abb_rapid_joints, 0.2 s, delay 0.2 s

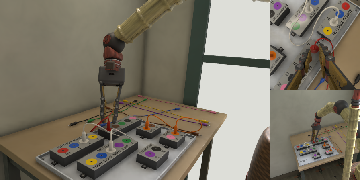R joints -20 32 26 71 25 65 50, 595 313 68, -29 30 -91, 69 72 2, 22. Torso joints 140. Camera 107 736 316, 65 -73 -22, -74 -67 6
MoveAbsJ [-19.5,31.6,25.6,71.0,25.0,64.6,49.7], vmax, fine, tool0;
g_MoveTo 21.9;
Set_torso [139.5];

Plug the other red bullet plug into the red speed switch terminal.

MoveAbsJ [-19.2,31.5,25.1,70.7,24.7,65.5,49.9], vmax, fine, tool0;
